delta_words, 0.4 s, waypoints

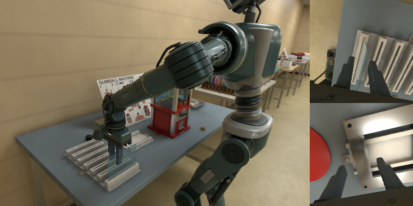R 279 466 1484, 0 100 0, 64 0 77, 56. L -112 427 604, 0 100 1, -77 0 64, 26. Base. Camera 1255, 2 33 94, 100 -6 0

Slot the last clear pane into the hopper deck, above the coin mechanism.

R right 0 L right 0 tipaway 0 close 26
